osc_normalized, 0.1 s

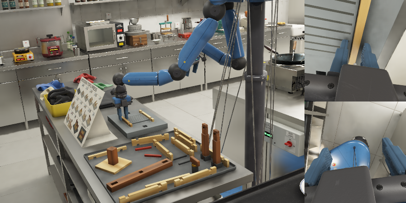R 325 -302 160, 24 -8 -97, -32 -95 0, 94. L 587 325 52, 0 0 -100, 72 69 0, 27. Base. Camera -175 1967 719, 32 -90 -31, -95 -31 -7

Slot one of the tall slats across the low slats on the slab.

[0.000, 0.000, 0.000, 0.000, 0.000, 0.000, -1.00, -0.010, 0.008, 0.014, 0.000, 0.000, 0.000, 0.43, 0.000, 0.000, 0.000]
